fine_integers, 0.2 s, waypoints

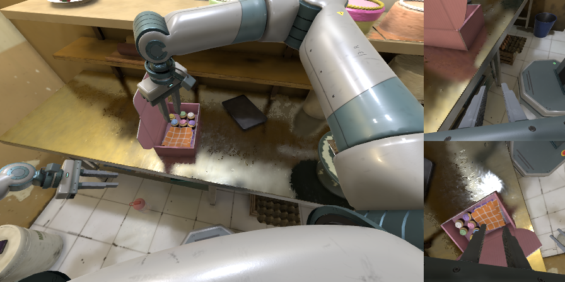R 538 45 271, 18 5 -98, -59 80 -7, 36. L 445 336 38, 10 -70 -70, -99 -14 0, 33. Base. Head -12 54. Camera 126 -12 661, 57 -12 -81, -20 -98 0
53811,4462,27088,-9297,28081,-160,3647,44526,33560,3804,18947,-16468,7900,3334,0,0,0,-2009,9482

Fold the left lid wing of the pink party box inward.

51058,7333,28786,-6459,28453,-350,3647,44527,33544,3790,18949,-16467,7902,3333,-1,-4,-1,-2003,9482
